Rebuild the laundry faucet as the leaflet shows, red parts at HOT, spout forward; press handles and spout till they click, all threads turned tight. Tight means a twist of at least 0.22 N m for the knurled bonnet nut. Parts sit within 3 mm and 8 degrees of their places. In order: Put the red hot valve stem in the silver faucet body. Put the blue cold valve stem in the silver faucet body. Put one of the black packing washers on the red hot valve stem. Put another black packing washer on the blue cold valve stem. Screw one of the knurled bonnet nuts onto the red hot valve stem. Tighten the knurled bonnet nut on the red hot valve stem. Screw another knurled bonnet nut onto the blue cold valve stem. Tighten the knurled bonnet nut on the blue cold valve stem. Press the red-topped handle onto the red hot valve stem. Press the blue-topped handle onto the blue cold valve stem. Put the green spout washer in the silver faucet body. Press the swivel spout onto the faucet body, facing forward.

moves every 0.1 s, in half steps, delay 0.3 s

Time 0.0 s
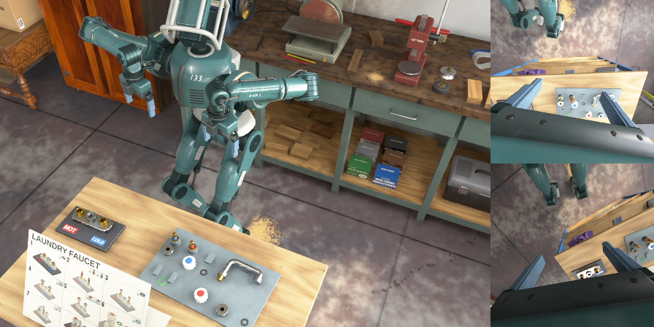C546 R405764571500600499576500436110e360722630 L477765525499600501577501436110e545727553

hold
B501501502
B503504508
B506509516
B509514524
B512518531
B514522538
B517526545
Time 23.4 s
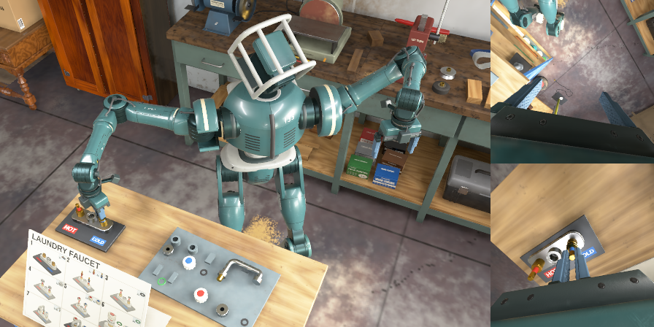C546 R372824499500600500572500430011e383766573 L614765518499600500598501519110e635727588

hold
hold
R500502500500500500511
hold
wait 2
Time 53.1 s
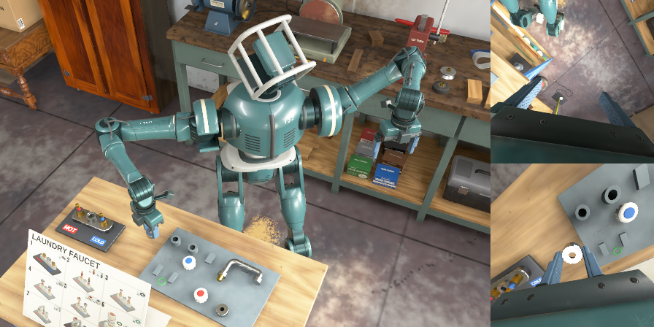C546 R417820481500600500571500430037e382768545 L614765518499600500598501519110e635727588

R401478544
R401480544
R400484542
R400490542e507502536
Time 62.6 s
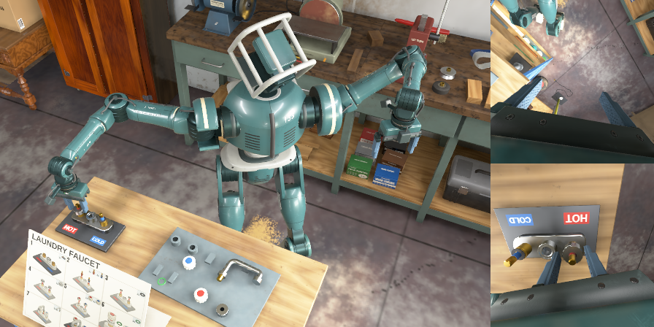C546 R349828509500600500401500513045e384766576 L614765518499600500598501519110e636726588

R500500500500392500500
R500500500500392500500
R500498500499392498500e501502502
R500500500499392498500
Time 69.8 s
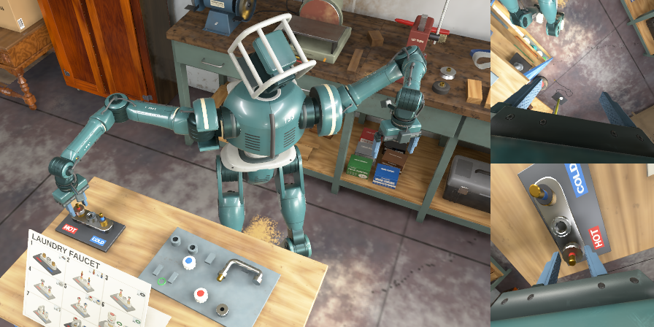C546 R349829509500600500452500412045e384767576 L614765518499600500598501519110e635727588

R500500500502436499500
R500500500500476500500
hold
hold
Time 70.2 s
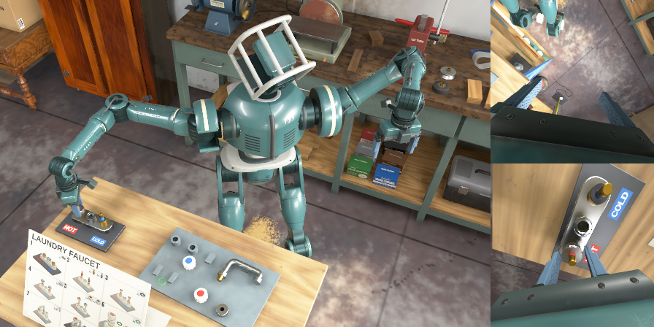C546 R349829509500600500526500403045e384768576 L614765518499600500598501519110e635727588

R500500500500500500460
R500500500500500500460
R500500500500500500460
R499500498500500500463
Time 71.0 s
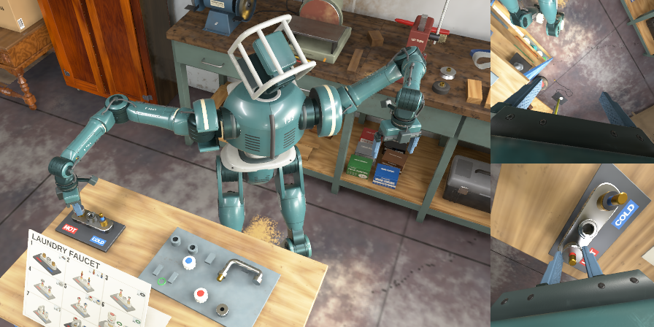C546 R349829509500600500536500407037e384768576 L614765518499600500598501519110e635727588

R500500500501608502500
R500500500501608502500e500502500
R500500500499608503500
R500500500499608503500
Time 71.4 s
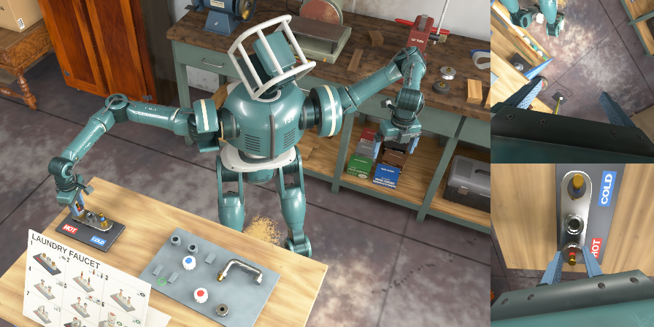C546 R349829509500600500476500403037e384767576 L614765518499600500598501519110e635727588

R500500500498608501500e501498504
R500500500499608503500
R500500500501608502500e501502504
R500500500501608502500
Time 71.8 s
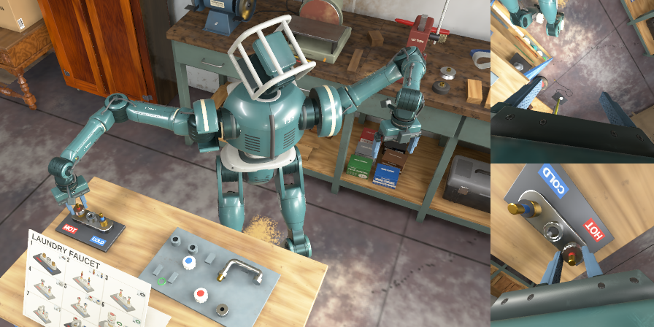C546 R349829509500600500414500449037e384767576 L614765518499600500598501519110e635727588

R502500499501608502500e500500500
R503500501501608502500
R502500499501608502500e501502502
R502500499500608500500
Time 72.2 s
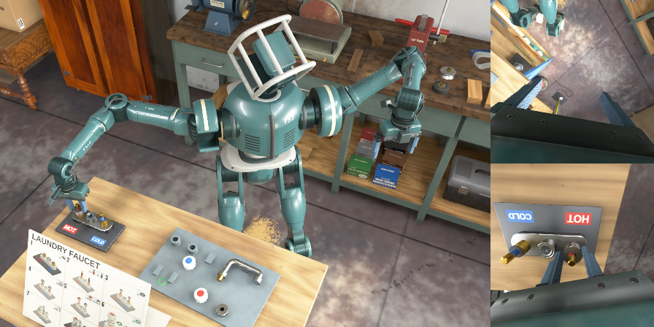C546 R349829509500600500403500525037e384767576 L614765518499600500598501519110e635727588

R502500499500608500500
R502500499500608500500e500498500
R502500499501608502500
R502500499501608502500
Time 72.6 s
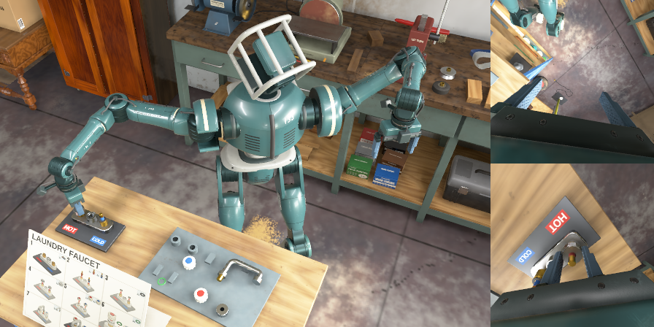C546 R349829509500600500450500587037e384767576 L614765518499600500598501519110e635727588

R502500499500608500500e500502500
R502500499500608500500
R502500499500608500500
R502500499498608501500e501496502
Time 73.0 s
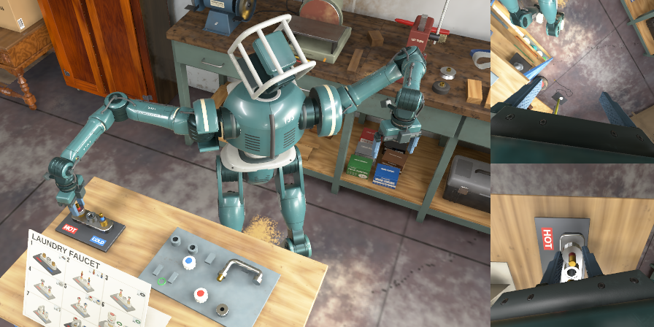C546 R349829509500600500527500596037e384765576 L614765518499600500598501519110e635727588

R502500499499608503500
R502500499501608502500e500502500
R502500499500600500510
R502500499500564500508
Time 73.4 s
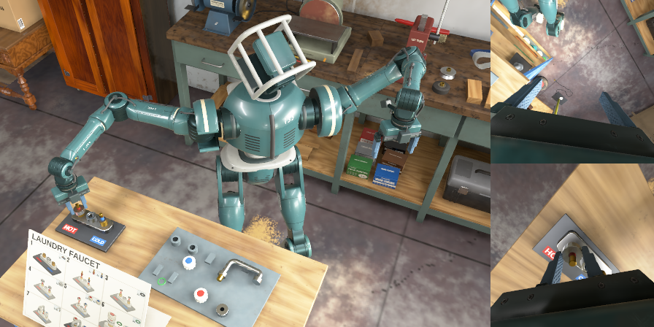C546 R349829509500600500588500548037e384765575 L614765518499600500598501519110e635727588

R502500499500524500500
hold
R498500501500492500500
R498500501500456500500
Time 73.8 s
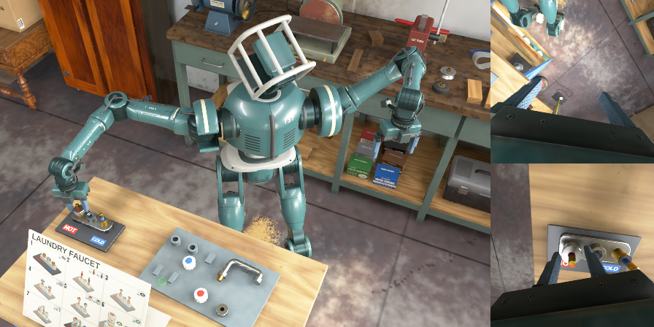C546 R349829509500600500600500493045e384765575 L614765518499600500598501519110e635727588

R500500500500416500500e501504504
R502500499499396498500
R500498500499392498500e501506504
R498498501500390500500
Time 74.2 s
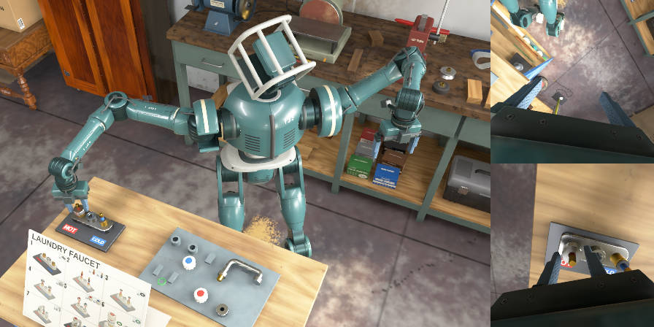C546 R349829509500600500599500514045e384764575 L614765518499600500598501519110e635727588

R500500500500390500500e498508501
R500500500499392498500
R499502498499392498500
R501502502502390499500e499506498
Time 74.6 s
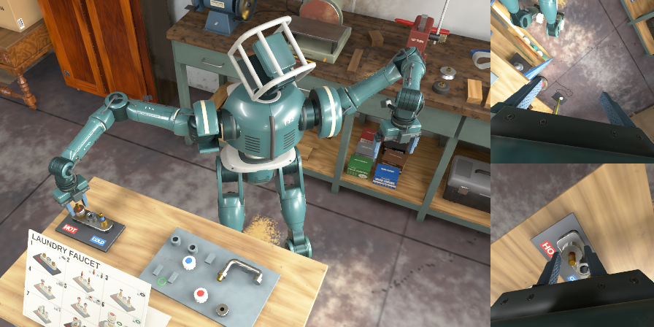C546 R349829509500600500559500581045e384765576 L614765518499600500598501519110e635728588

R502500499500390500500
R500500500500392500500
R498500501500392500500e500500500
R500500500499390498500
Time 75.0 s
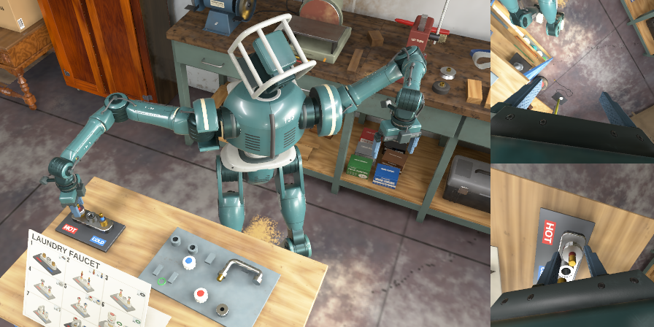C546 R349829509500600500483500599045e384766576 L614766518499600500598501519110e635727588

R500498500499392498500e501504502
R500498500500392500500
R500500500500392500500e501504502
R500500500501392497500
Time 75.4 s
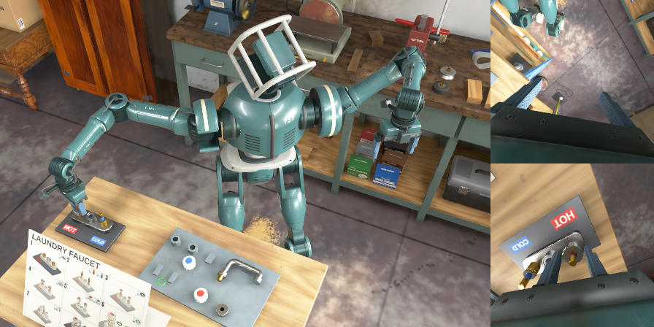C546 R349829509500600500418500557045e384766576 L614765518499600500598501519110e635727588

R500502500501390497500e500504500
R500500500499390498500
R500500500500392500500e501502504
R500500500500392500500
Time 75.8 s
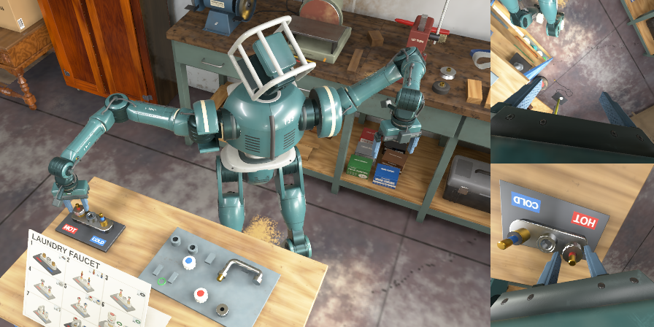C546 R349829509500600500402500481045e384767576 L614765518499600500598501519110e635728588

R500500500499390498500e501504502
R498500501499390498500
R500500500500392500500e498506501
R500500500500392500500
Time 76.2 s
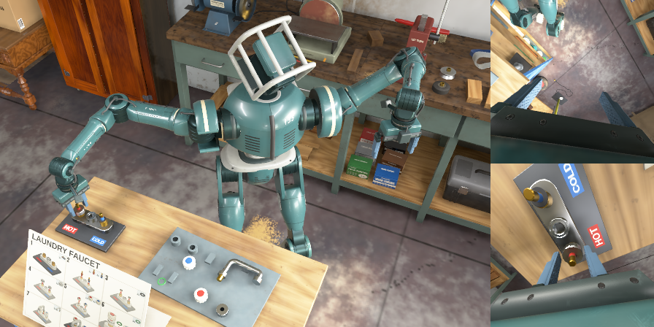C546 R349829509500600500445500416045e384767576 L614765518499600500598501519110e635728588

R500502500502392499500
R500502500502392499500e499506496
R501498497499398498500
R500498500499434498500
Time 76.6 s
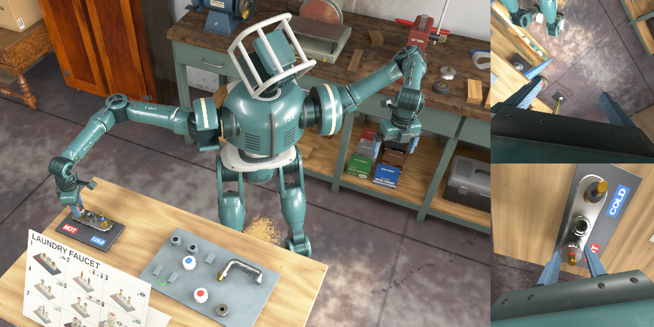C546 R349829509500600500522500402045e384767576 L614765518499600500598501519110e635726588

hold
hold
hold
R500502500500500500460
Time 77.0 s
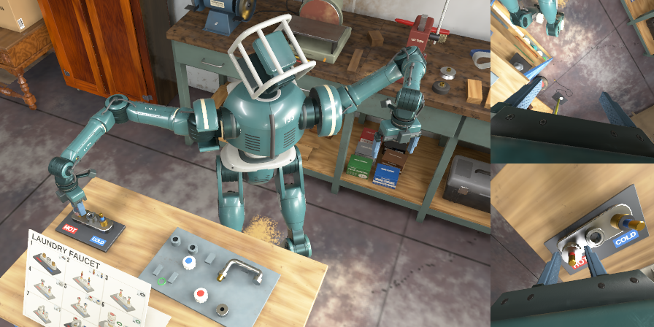C546 R349829509500600500572500431045e384768576 L614765518499600500598501519110e635727588

R500500500500500500460
R500500500500500500460
R502500499500500500490
R502500499500522500490
R502500499500560500490
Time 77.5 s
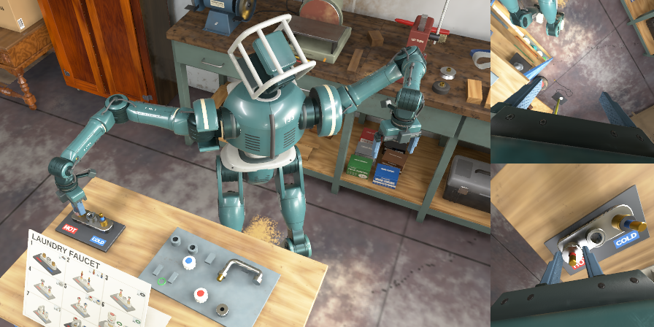C546 R349829509500600500572500431038e384768576 L614765518499600500598501519110e635727588

R502500499501588502500e501502502
R502500499501598502500
R502500499501600502500
R502500499500600500500e499498498
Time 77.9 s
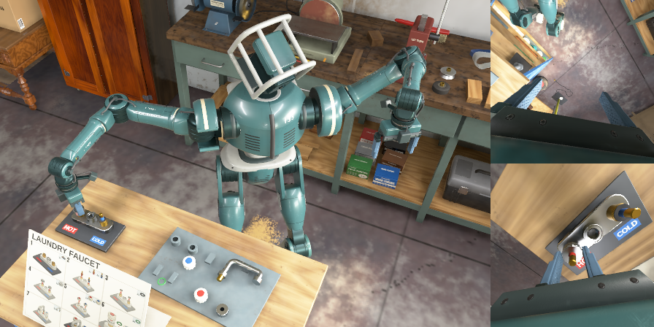C546 R349829509500600500551500414037e384767576 L614765518499600500598501519110e635727588

R502500499500600500500
R502500499500600500500e501502502
R502500499501600502500
R502500499501600502500e500502500
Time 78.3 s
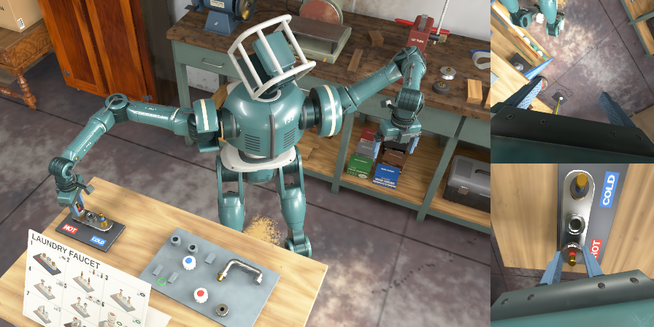C546 R349829509500600500481500402037e384767576 L614765518499600500598501519110e635727588

R502500499500600500500
R502500499498600501500
R502500499498600501500e501498504
R502500499501600502500
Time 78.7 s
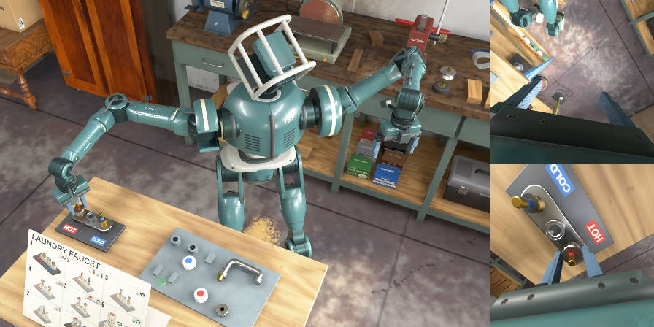C546 R349829509500600501420500440037e384767576 L614765518499600500598501519110e635727588

R502500499501588502500e501502502
R502500499501562502500
R502500499498544501500
R502500499500538500500
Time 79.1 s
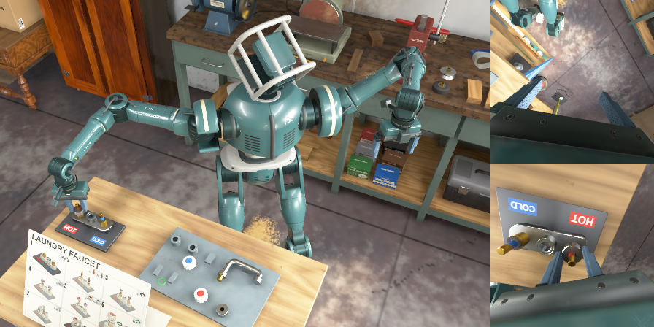C546 R349829509500600500400500507037e384767575 L614765518499600500598501519110e635727588

R502498499501538502500
R502498499501538502500e501502504
R502498499500538500500
R502498499500536500500
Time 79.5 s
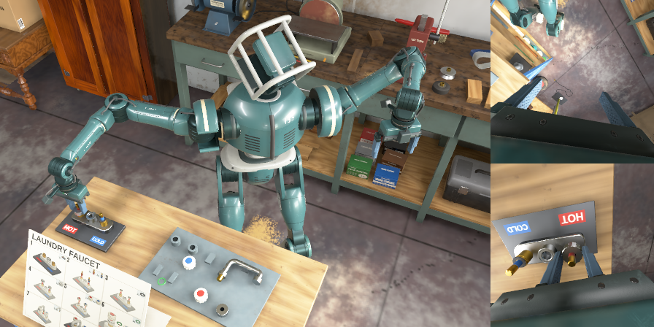C546 R349829509500600500408500540037e384766576 L614765518499600500598501519110e635727588

R502498499500536500500
R502498499500538500500
R502498499500538500500
R502498499501536502500e501502504
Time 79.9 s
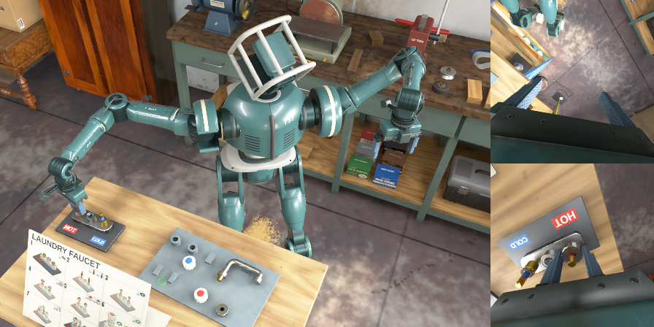C546 R349829509500600500422500563037e384766576 L614765518499600500598501519110e635727588

R502498499501536502500
R502498499500538500500
R502498499500538500500
R502498499500538500500
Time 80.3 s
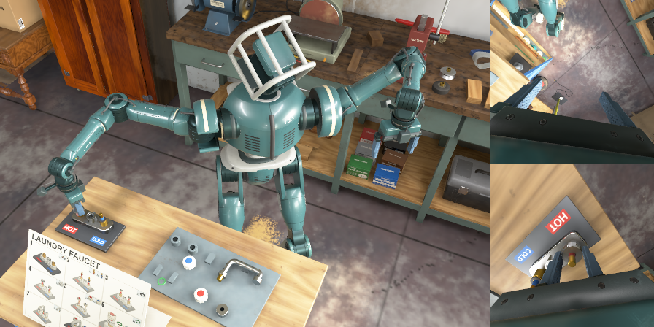C546 R349829509500600500442500581037e384766576 L614765518499600500598501519110e635727588

R502500499500532500500e501502502
R499500498500522500500
R499500498500514500500
R499500498500514500500
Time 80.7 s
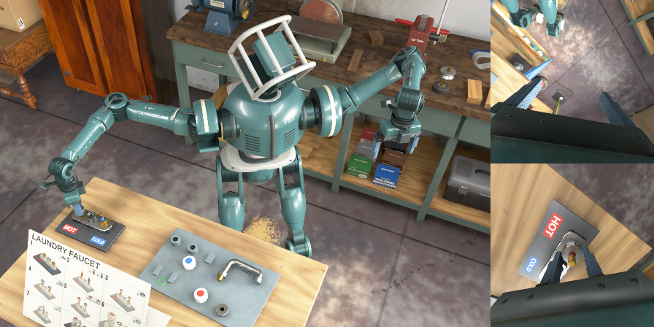C546 R349829509500600500466500594037e384766576 L614765518499600500598501519110e635727588

R499500498500514500500
R500500500500498500500
hold
hold
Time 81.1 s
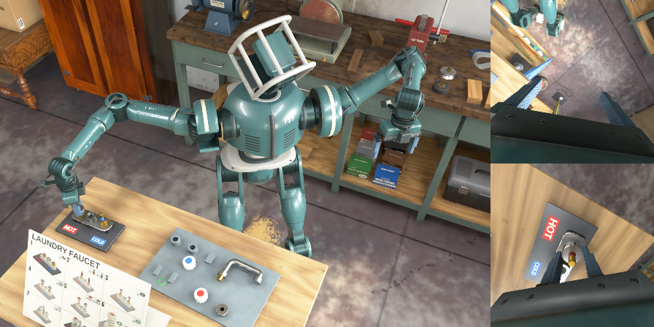C546 R349829509500600500476500597036e384766575 L614765518499600500598501519110e635727588

hold
hold
R500500500500502500500
R500500500500506500500
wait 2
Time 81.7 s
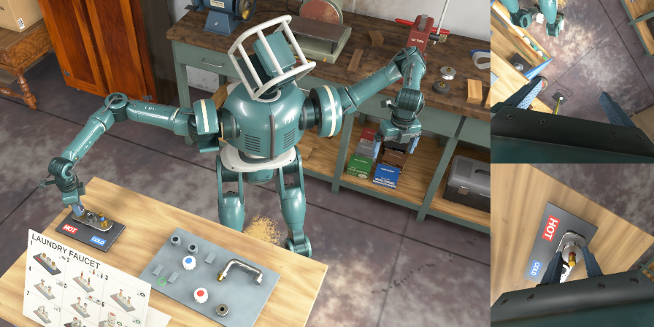C546 R349829509500600500475500597036e384766575 L614765518499600500598501519110e635727588

R500500500500504500510
hold
hold
hold
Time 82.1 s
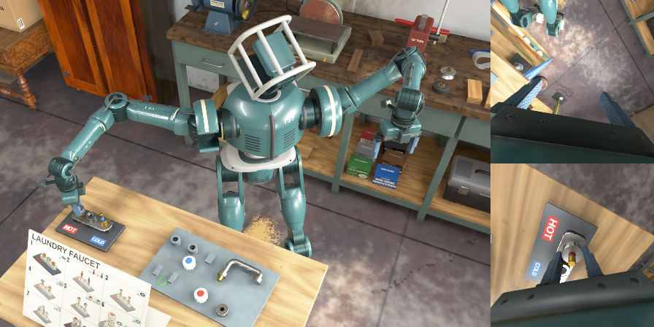C546 R349829509500600500477500597036e384766575 L614765518499600500598501519110e635727588

R500500500500494500500
R500500500500456500500
R500500500500416500500e501504502
R500500500499396498500
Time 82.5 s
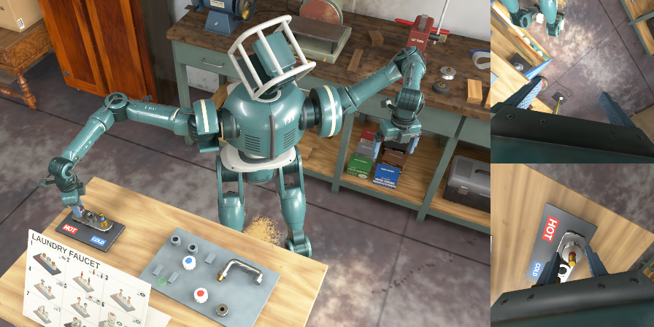C546 R349829509500600500477500597046e384766575 L614765518499600500598501519110e635727588

R500500500499392498500
R500500500499392498500e501502502
R500500500499392498500
R500500500500392500500e498510501
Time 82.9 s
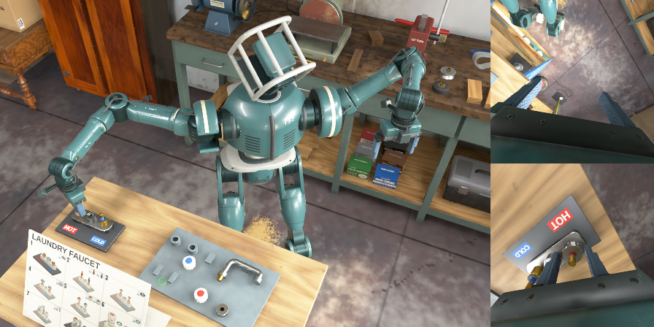C546 R349829509500600500426500567046e384766576 L614765518499600500598501519110e635728588

R500500500500392500500
R500500500499392498500
R500502500501390497500e499504496
R499500498499392498500
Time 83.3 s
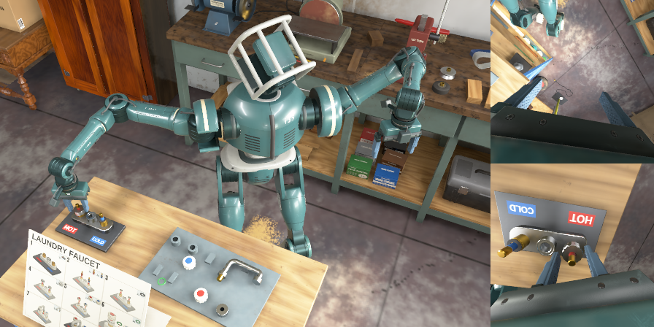C546 R349829509500600500400500494046e384767576 L614765518499600500598501519110e635727588

R500500500499400498500
R501500502500436500500
R500500500500476500500
R500500500500496500500
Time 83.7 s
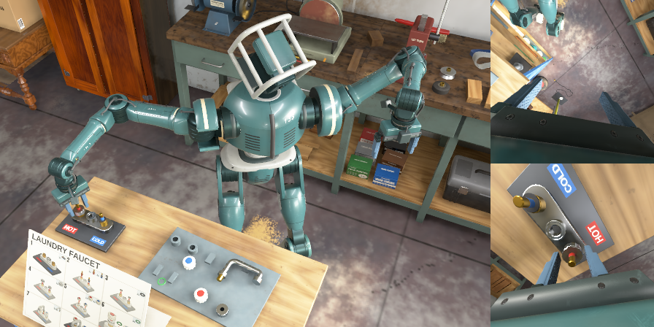C546 R349829509501600500434501425046e384767575 L614765518499600500598501519110e635727588

hold
R500496500
R500480500
R500460500
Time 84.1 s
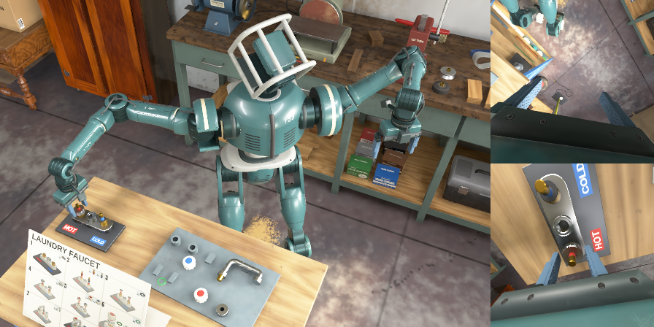C546 R349829509500600500450500413046e384766576 L614765518499600500598501519110e635727588

R505438496500498500500
R517428487500496500500
R546448468500488500500e498496488
R575478448500478500500e494504479
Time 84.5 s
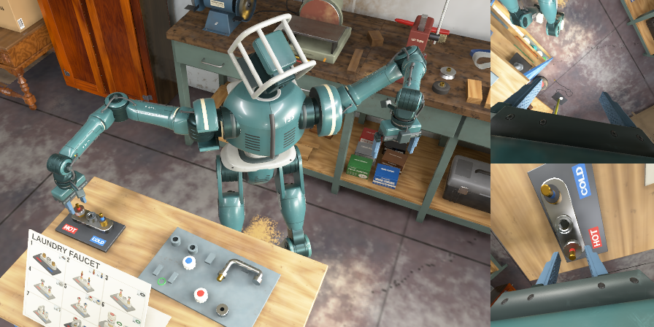C546 R349823509500600500450500414046e384766576 L614765518499600500598501519110e635727588

R590498438500472500500e492506467
R593502435500472500500e491502459
R594506437502474499500e491506452
R595504434499474498500e491506443
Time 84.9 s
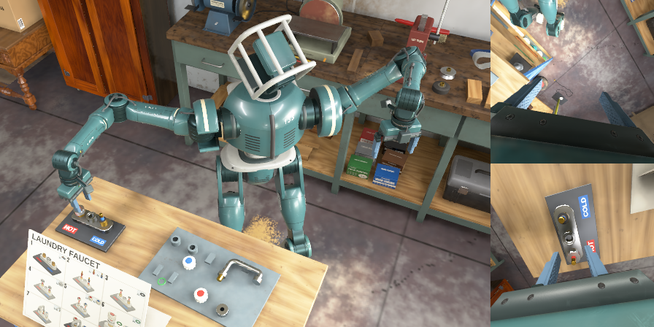C546 R361814501500600500460500408046e383765574 L614765518499600500598501519110e635727588

R593508435499472498500
R593510435499472498500
R594510437499472498500
R594512437500472500500
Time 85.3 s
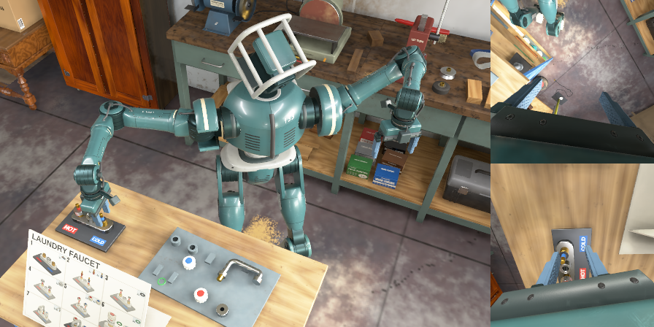C546 R381815488500600500479500402046e382766564 L614765518499600500598501519110e635727588

R593512435500472500500
R593512435499474498500
R594512437499474498500
R594512437499472498500
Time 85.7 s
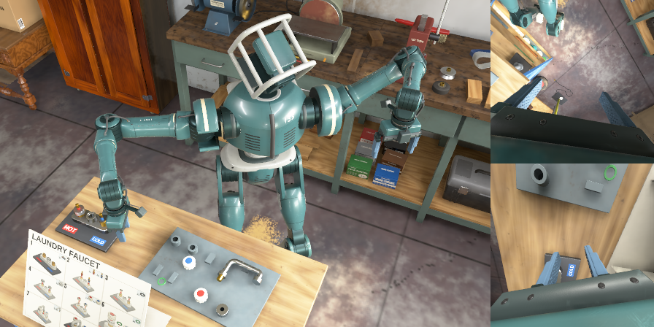C546 R401817474500600501500501400046e381767549 L614765518499600500598501519110e635727588

R593512435500472500500
R593512435498474501500e540510408
R596512436497474499500e548508411
R593510435499472498500e555506413
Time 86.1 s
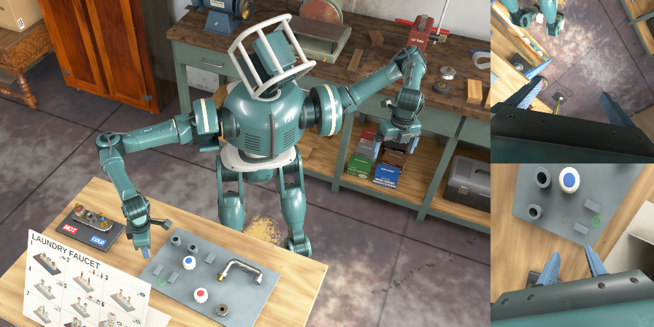C546 R421820460500600501520501402046e385770529 L614765518499600500598501519110e635727588

R593514435500472500500
R593512435500472500500
R594512437499472498500
R594512437497474499500
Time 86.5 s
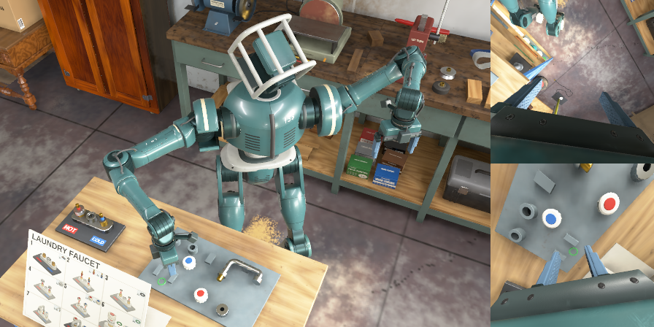C546 R441822446500600501539501408046e396772510 L614765518499600500598501519110e635727588

R594512437497474499500
R592512438500472500500
R584512440500474500500
R573514449497478499500
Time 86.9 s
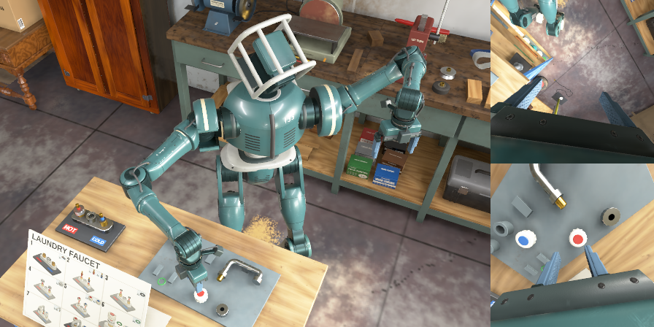C546 R461825433500600501557500418046e412774493 L614765518499600500598501519110e635727588

R546520468497488499500
R520524486498494501500
R504520494
R499514498
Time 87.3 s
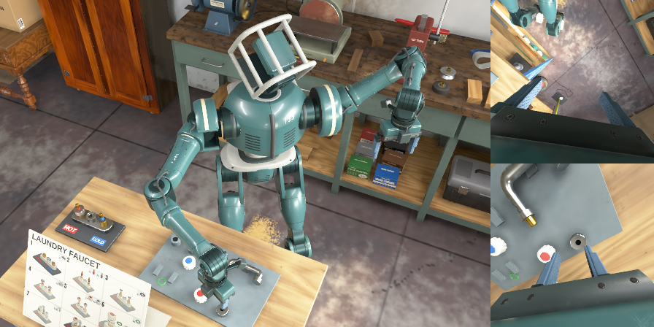C546 R478827421500600501570500429046e432775482 L614765518499600500598501519110e635727588

hold
hold
hold
hold
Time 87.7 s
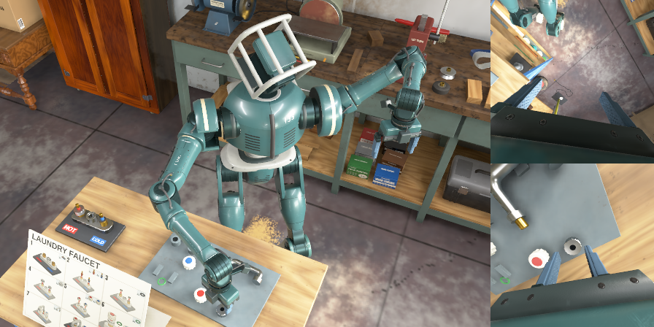C546 R479831420500600500572500430046e436777481 L614765518499600500598501519110e635727588

hold
R500514500
R502528499
R502532499
R502526499
R500520500
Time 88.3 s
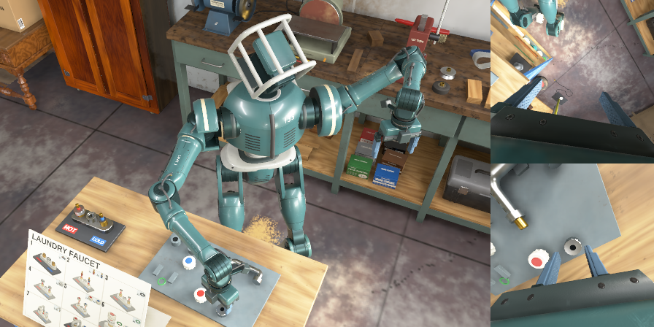C546 R479832420500600500571500430046e435777481 L614765518499600500598501519110e635727588

R501512502
R500506500
hold
hold
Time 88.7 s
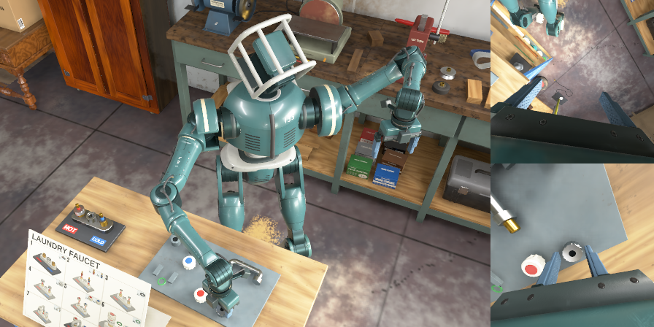C546 R480838420500600500571500430046e436780482 L614765518499600500598501519110e635727588

R500498500500500500460
R501498502500500500460
R500500500499500498460
R500500500
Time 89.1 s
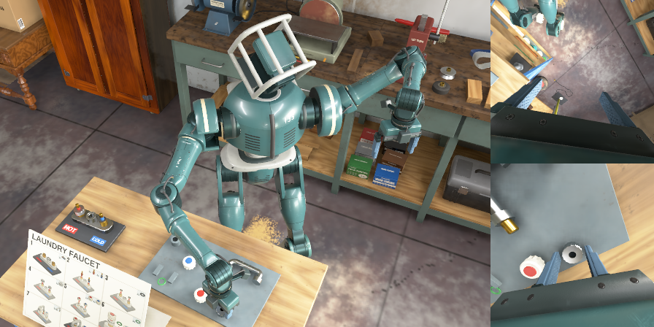C546 R479839420500600500571500430046e436780482 L614765518499600500598501519110e635727588

hold
hold
R500482500
R500462500
